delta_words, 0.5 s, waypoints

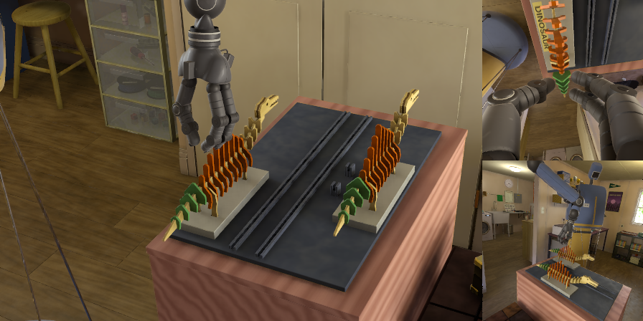R -110 729 1252, -8 96 -25, 78 -10 -62, 23, tips 0 -23 177, 15 22 178, -15 22 178. Base. Camera 927, -3 53 85, 100 5 0

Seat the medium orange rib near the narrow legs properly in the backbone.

R right 49 down 9 away 81 tipaway 15 ccw 11 tipright 3t500500500i500500500m500500500 B500500500
